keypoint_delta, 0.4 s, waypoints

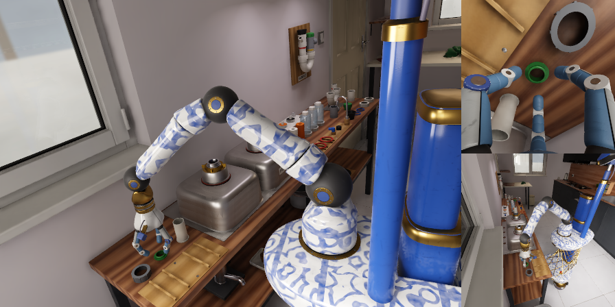R -329 647 761, -1 100 -1, -89 0 46, 54, tips 0 -35 147, 30 17 147, -30 17 147. Base. Camera 688, -6 42 91, 99 14 0

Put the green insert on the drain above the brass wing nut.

R502525501504500498496500502t500500500i500500500m500500500 B500500500
